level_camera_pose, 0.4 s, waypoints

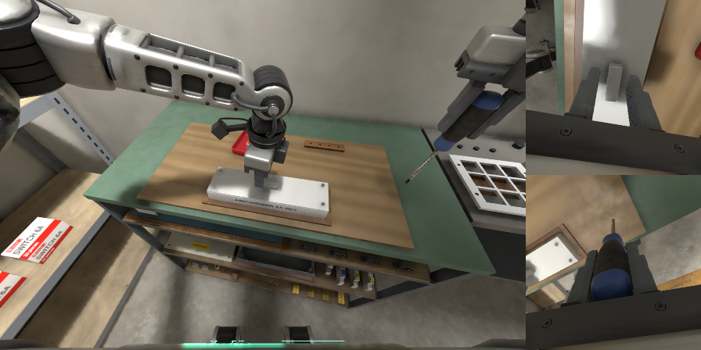R 315 185 254, 0 100 0, 88 0 -47, 29. L -3 351 287, -6 100 5, 27 -3 96, 30. Base. Head 0 50. Camera 449, 0 77 64, 100 0 0
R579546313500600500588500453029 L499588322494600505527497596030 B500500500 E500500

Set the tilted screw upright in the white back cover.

R579546313500600500588500453000 L485587321473592529559492580027
